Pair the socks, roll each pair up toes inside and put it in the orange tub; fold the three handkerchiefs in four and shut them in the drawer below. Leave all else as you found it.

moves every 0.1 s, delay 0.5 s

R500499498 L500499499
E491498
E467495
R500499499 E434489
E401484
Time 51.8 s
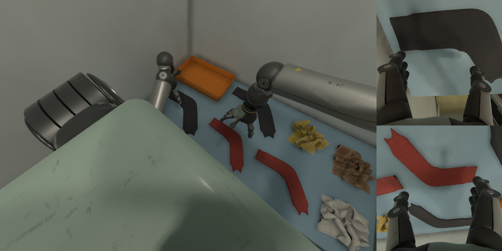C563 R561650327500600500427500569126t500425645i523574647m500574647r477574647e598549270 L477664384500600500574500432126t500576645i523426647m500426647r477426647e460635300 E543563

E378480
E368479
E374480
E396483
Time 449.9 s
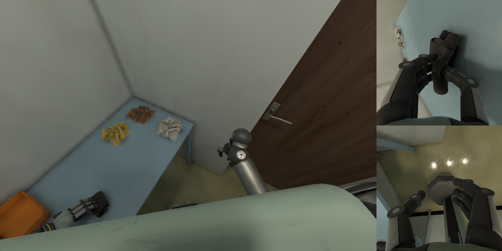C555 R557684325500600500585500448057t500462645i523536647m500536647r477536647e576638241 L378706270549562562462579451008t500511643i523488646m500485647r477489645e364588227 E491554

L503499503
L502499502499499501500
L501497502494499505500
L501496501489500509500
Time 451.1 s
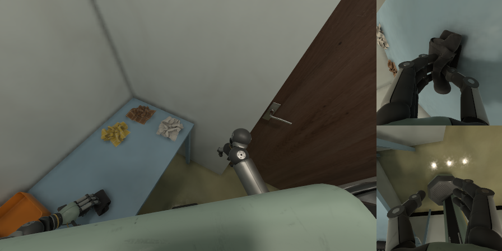C555 R557684325500600500585500448057t500462645i523536647m500536647r477536647e576638240 L381706274537579549452561437009t500512643i523488646m500485647r477489646e359572226 E491554

L499500496492500507500t500503499i500497499m500495499r500496500
L500500496492500506500t500501500i500498500m500498499r500499500
L500496498493500505500t500504500i500494500m500494499r500495500
L501491500494500505500t500502500i500497500m500497500r500498500
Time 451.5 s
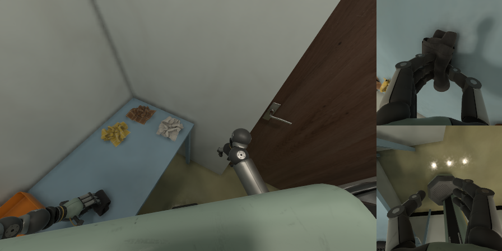C555 R557684325500600500585500448057t500462645i523536647m500536647r477536647e576638241 L380706273525591533444541428019t500519645i523482647m500482647r477483647e358567225 E491554

L504485503491500506500t500505500i500494500m500494500r500495500
L508480508488500509500t500502500i500499500m500500501r500498500
L512478514487500511500t500505500i500496500m500498501r500495500
L513480516487500510500t500507500i500494500m500496500r500493500e503509534
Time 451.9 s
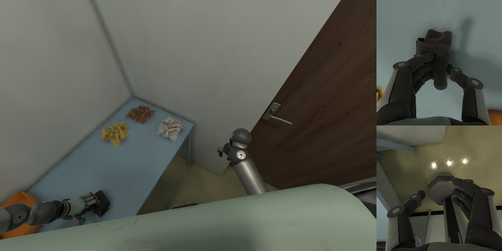C555 R557684325500600500585500448057t500462645i523536647m500536647r477536647e576638240 L379706271514597519441524423026t500522645i523480646m500478646r477480647e358567227 E491554

L509487510491500507500t500509500i500493500m500493500r500492500e503506528
hold
L502499498i500497500
Lt500502500m500499500
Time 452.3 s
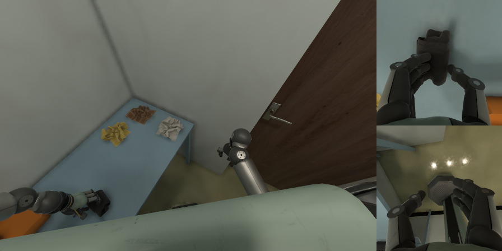C555 R557684325500600500585500448057t500462645i523536647m500536647r477536647e576638241 L380700272503600504439506421035t500526645i523474646m500473646r477476647e358566230 E491554

hold
hold
hold
hold
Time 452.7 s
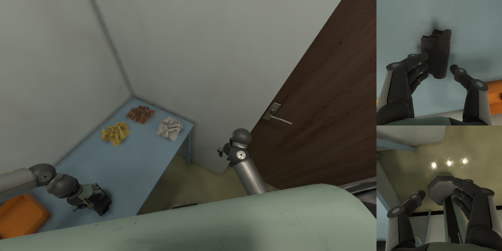C555 R557684325500600500585500448057t500462645i523536647m500536647r477536647e576638240 L383695276493599492439489421045t500532645i523469646m500469647r477469647e359569238 E491554

hold
hold
hold
hold
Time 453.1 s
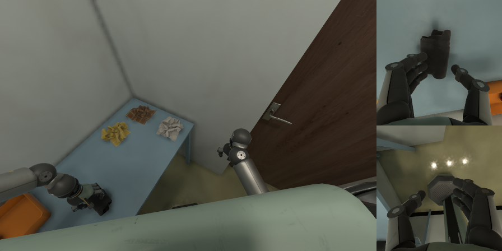C555 R557684325500600500585500448057t500462645i523536647m500536647r477536647e576638240 L383695276493599492439489421050t500535645i523467646m500467647r477467647e359569239 E491554

L503500503498500501500t500502500i500498500m500498500r500498500
L506502507496500503500t500506500i500494500m500494500r500494500
L509504511494499505500
L509505511492499506500t500501500i500499500m500499500r500499500
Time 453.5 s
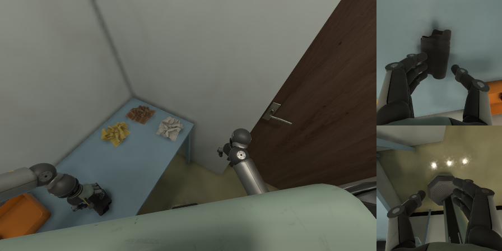C555 R557684325500600500585500448057t500462645i523536647m500536647r477536647e576638240 L383695276493599492439489421050t500535645i523467646m500467647r477467647e359569239 E491554

L507508508490500507500t500502500i500498500m500498500r500498500
L504511504489500508500t500505500i500495500m500495500r500495500
L502514500488500509500t500507500i500493500m500493500r500493500
L501515498488500509500t500501500i500499500m500499500r500499500
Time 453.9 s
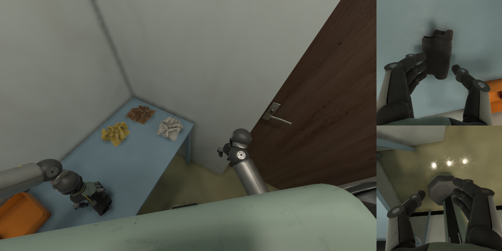C555 R557684325500600500585500448057t500462645i523536647m500536647r477536647e576638240 L384695278491599489440486422053t500536645i523466646m500466647r477466647e360571243 E491554

L502514498491500508500t500502500i500498500m500498500r500498500
L502512499494500506500t500503500i500497500m500497500r500497500
L501509499496500504500t500504500
L500505499497500502500
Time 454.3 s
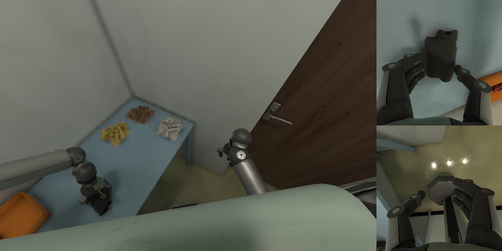C555 R557684325500600500585500448057t500462645i523536647m500536647r477536647e576638240 L386700281480594473443466425062t500541645i523460647m500460647r477461647e366579259 E491554

L501502499
hold
hold
hold
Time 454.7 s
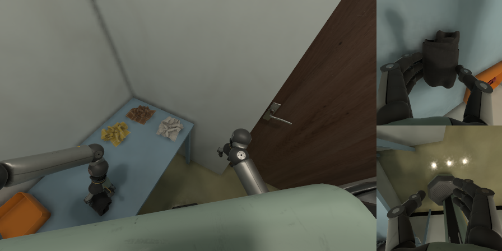C555 R557684325500600500585500448057t500462645i523536647m500536647r477536647e576638240 L386706280471588462447452430068t500543645i523458647m500458647r477458647e376588271 E491554

hold
hold
L500500499
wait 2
L501500499
L501501499500500501500t500497500i500503500m500503500r500503500
L499502498i500502500m500502500r500502500
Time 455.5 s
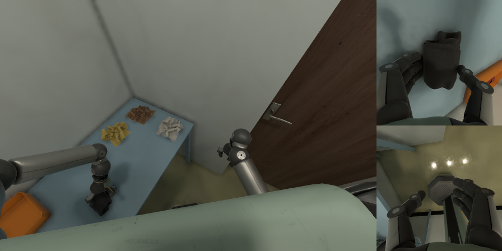C555 R557684325500600500585500448057t500462645i523536647m500536647r477536647e576638240 L386707280470586459448449431073t500546645i523455647m500455647r477456647e378589273 E491554

L498502497499500502500t500493499i500504500m500504500r500503500
L498501496498500502500t500488499i500506500m500506500r500506500
L499501496i500506500
L499500496498500501500t500488498i500508499m500508499r500508499
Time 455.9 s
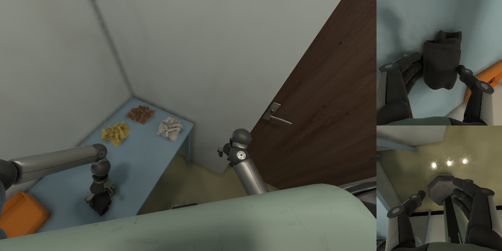C555 R557684325500600500585500448057t500462645i523536647m500536647r477536647e576638240 L386708280470586459448449431073t500546645i523455647m500456647r477456647e378590273 E491554

L499500497498500502500t500489498i500509499m500508499r500508499
L499500498497500502500t500490498i500509499m500508499r500508499
L500501498497500502500t500491499i500508500m500507500r500507500
L500501498497500503500t500492499i500507500m500507500r500507500
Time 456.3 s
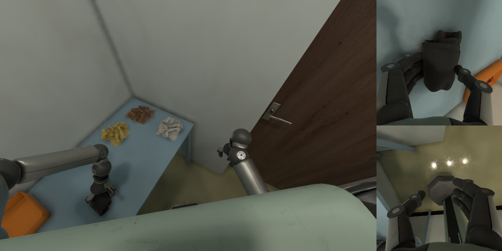C555 R557684325500600500585500448057t500462645i523536647m500536647r477536647e576638240 L385708280468585458449447432060t500538645i523461646m500461647r477461647e379591274 E491554

L500501497497500503500t500493499i500506500m500507500r500507500
L499501497497500503500t500494500i500505500m500506500r500506500
L499501497496500503500t500494499i500505499m500506499r500505499
L499501497495500504500i500505500r500504500
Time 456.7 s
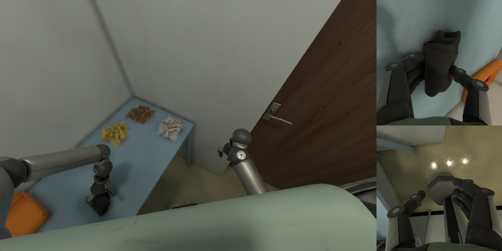C555 R557684325500600500585500448057t500462645i523536647m500536647r477536647e576638240 L384709279466583455450444434040t500527643i523470646m500469646r477469646e381592275 E491554

L500502497495500504500t500494499i500505499m500505499r500505499
L500502498494500504500i500504500m500504500r500504500
L499501498495500504500t500495499i500504500m500505500r500504500
Lt500495499i500504500m500504500r500503500
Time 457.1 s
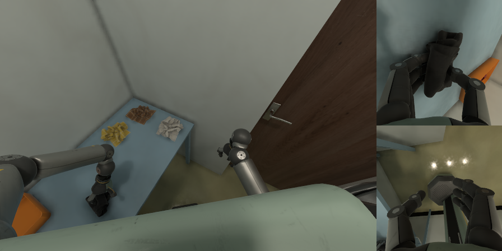C555 R557684325500600500585500448057t500462645i523536647m500536647r477536647e576638240 L384709278463579451453438437027t500520642i523476646m500476646r477477646e385594278 E491554

Lt500494499m500504500r500503500
Li500503500m500504500r500503500
Lt500493498i500503499m500505499r500504499
Lt500493498i500504499
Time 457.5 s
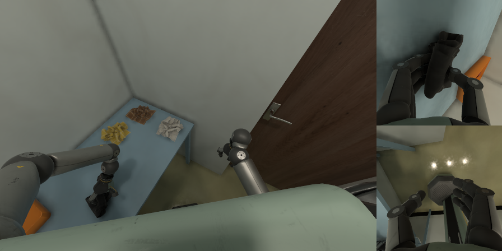C555 R557684325500600500585500448057t500462645i523536647m500536647r477536647e576638240 L383710277458572445457431442019t500517642i523481645m500480645r477481645e391599282 E491554

Lt500492498m500505499r500504499
hold
hold
Lt500492497i500503500m500505499
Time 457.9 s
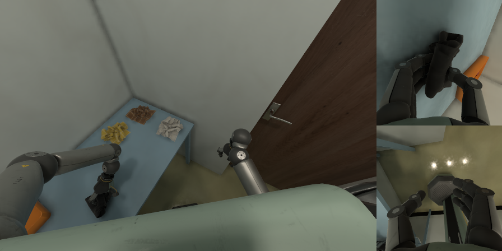C555 R557684325500600500585500448057t500462645i523536647m500536647r477536647e576638240 L383710277458571444458430443017t500517643i523484645m500482646r477483646e393600282 E491554

Li500504500m500506499
hold
Lt500491497r500503500
hold
hold
Li500504499m500506499r500504499
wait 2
Lt500490497
Lm500506498
Lt500490496r500504499
L500499499i500504499m500507498
L500496499
L500492499501501499500t500490496
L500487499502503498500e489486501
L500482499502503498500e487480503
L499478499502504498500t500490496e484477501
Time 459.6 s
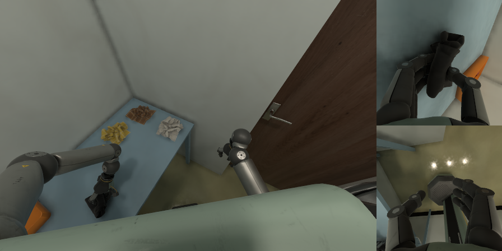C555 R557684325500600500585500448057t500462645i523536647m500536647r477536647e576638240 L383710277458571444458430443015t500516644i523486646m500484646r477486646e393600282 E491554

L498475498503507498500i500505498e483474501
L496474498503511497500e483471500
L494474498503513496500e483470498
L492475497503514496500e482472493
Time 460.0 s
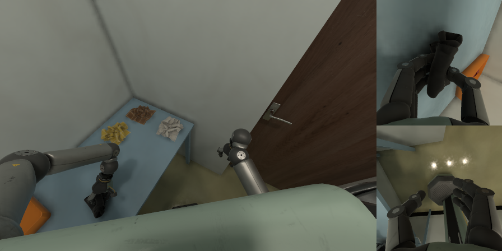C555 R557684325500600500585500448057t500462645i523536647m500536647r477536647e576638240 L383706277457573446455432443015t500516644i523486646m500483646r477487646e390596282 E491554

L490476496503515496500
L488479497503515496500
L487483497502515497500
L487485497502515497500
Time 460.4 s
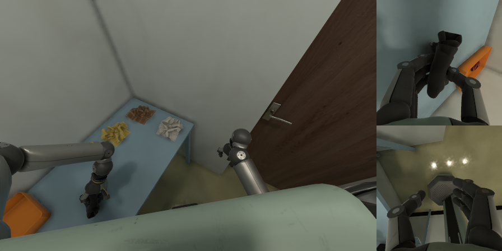C555 R557684325500600500585500448057t500462645i523536647m500536647r477536647e576638240 L381696277454577456445436447015t500516644i523486646m500483646r477487646e382584282 E491554

L488487497501515497500
L486489498501515497500
L485490498501516497500
L485492496501515498500e484491464
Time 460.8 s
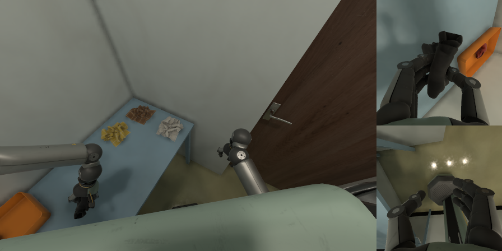C555 R557684325500600500585500448057t500462645i523536647m500536647r477536647e576638240 L376686276451582470430442458015t500516644i523486646m500483647r477487646e373573276 E491554

L486494497501513498500e487497461
L489496497501510498500e490497466
L492497498501507499500e493498474
L495497500500505500500
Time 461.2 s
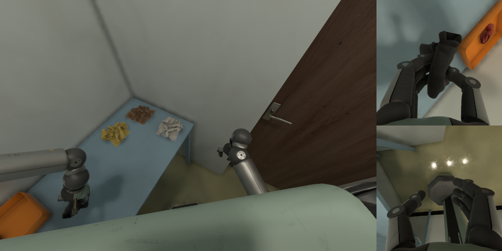C555 R557684325500600500585500448057t500462645i523536647m500536647r477536647e576638240 L371682275449584482420446472014t500515644i523486646m500483647r477487646e365566265 E491554

hold
L501499500
hold
hold
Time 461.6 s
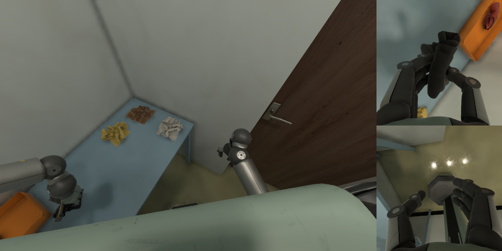C555 R557684325500600500585500448057t500462645i523536647m500536647r477536647e576638240 L364679275450586493414450488014t500515644i523486646m500483647r477487646e360564249 E491554

hold
hold
L502499498
hold
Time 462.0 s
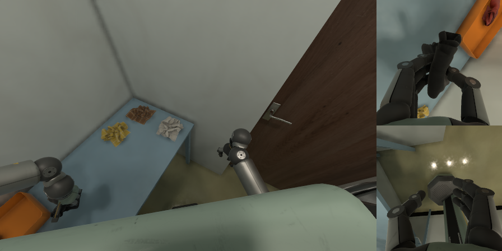C555 R557684325500600500585500448057t500462645i523536647m500536647r477536647e576638240 L363679275450586495414450491014t500515644i523486646m500483647r477487646e359564245 E491554

hold
hold
hold
hold
hold
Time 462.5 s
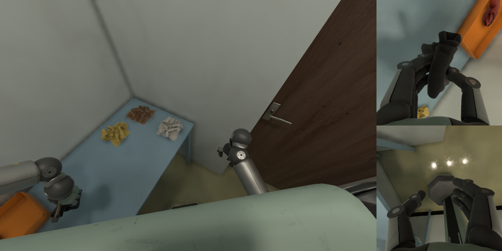C555 R557684325500600500585500448057t500462645i523536647m500536647r477536647e576638240 L363679275450586495414450491014t500515644i523486646m500483647r477487646e359564245 E491554

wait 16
L502499500
B500500501
L502499501 B500500502
L503499502500501500500 B501500504
L504499503 B501501505
L504499504500501500500 B501501505
L504499504500502500500 B502501506
L505499505500502500500 B502500508
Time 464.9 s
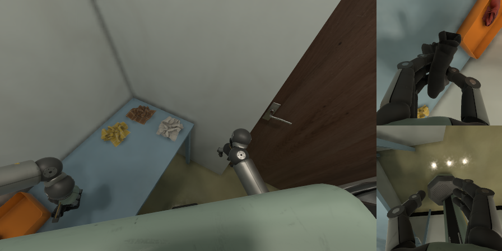C555 R557684325500600500585500448057t500462645i523536647m500536647r477536647e576638240 L364679275450586495414450491014t500515644i523486646m500483647r477487646e359564245 E491554

L506499506500502500500 B502500509
L506498507500502500500 B502501509
L507498507500502500500 B502501511
L507499508500503500500 B502501512
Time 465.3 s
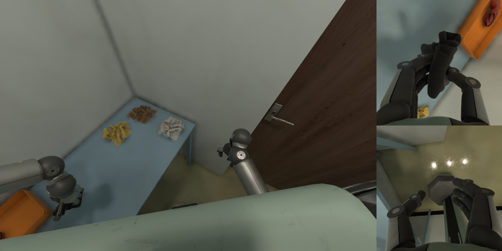C555 R557684325500600500585500448057t500462645i523536647m500536647r477536647e576638240 L364679276450586495414450492014t500515644i523486646m500483647r477487646e359564247 E491554

L508500509500503500500 B503501513
L509499510500503500500 B503502513
L509499510500503500500 B503502514
L509499510500503500500 B503501515
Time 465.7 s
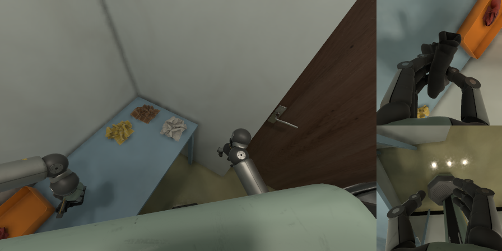C555 R557684325500600500585500448057t500462645i523536647m500536647r477536647e576638240 L366679279450587497414450495014t500515644i523486646m500483647r477487646e360565250 E491554

L510499510500503500500 B504501517
L512499511500503500500 B504502517
L513499512500504500500 B503502517
L512499513500504500500 B503502518
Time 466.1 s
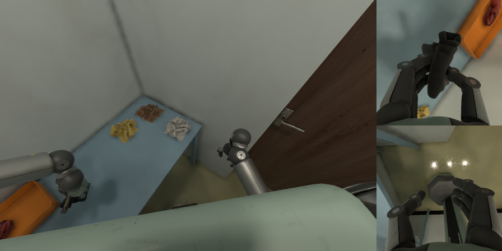C555 R557684325500600500585500448057t500462645i523536647m500536647r477536647e576638240 L370679284450587499413450498014t500515644i523486646m500483647r477487646e362566254 E491554

L512498512500504500500 B504502519
L514499512500504500500 B505502520
L514499513500504500500 B505501521
L515499514500505500500 B504502522
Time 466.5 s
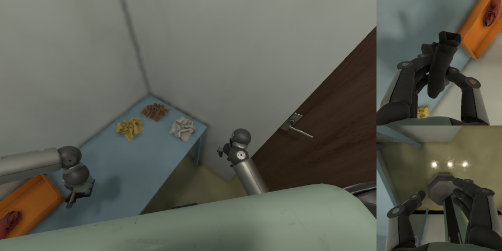C555 R557684325500600500585500448057t500462645i523536647m500536647r477536647e576638241 L373679288450587501413450502014t500515644i523486646m500483647r477487646e363567259 E491554

L516499514500505500500e510501518 B504502522
L516499513501504500500 B505502521
L516499513501504500500 B505502522
L517499513500505500500 B505502523
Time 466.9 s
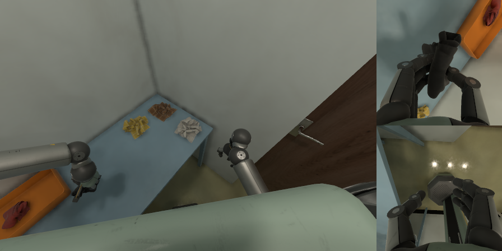C555 R557684325500600500585500448057t500462645i523536647m500536647r477536647e576638241 L378679294450587504414450507014t500515644i523486646m500483647r477487646e366568265 E491554

L517499513500505500500 B505502524
L518499513500505500500 B505502524
L518499513500505500500 B505503524
L518499513500505500500 B505503524
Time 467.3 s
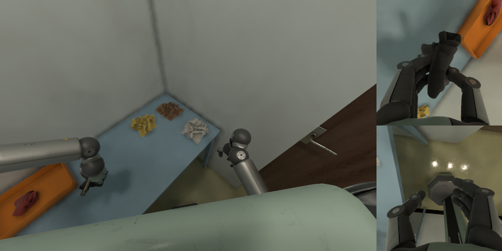C555 R557684325500600500585500448057t500462645i523536647m500536647r477536647e576638241 L384679300451587507414450513014t500515644i523486646m500483647r477487646e370569272 E491554

L519499512500505500500 B505502524
L519499512500505500500 B505502524
L520498512500505500500e516500517 B505502525
L521499512500505500500 B505503525
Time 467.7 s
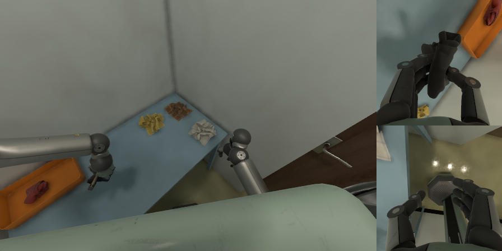C555 R557684325500600500585500448057t500462645i523536647m500536647r477536647e576638240 L392679307452587511415450519014t500515644i523486646m500483647r477487646e375571279 E491554

L520499511500505500500 B505502525
L519499510500505500500 B505502524
L520499510500505500500 B505502524
L521499510500505500500 B505503524
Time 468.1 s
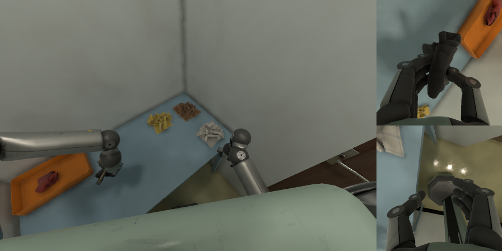C555 R557684325500600500585500448057t500462645i523536647m500536647r477536647e576638241 L399679313452587514417450525014t500515644i523486646m500483647r477487646e380572284 E491554

L521499509500505500500 B505503525
L521499509500506500500 B505502525
L520499508500506500500 B505502524
L520499508500505500500 B505502523
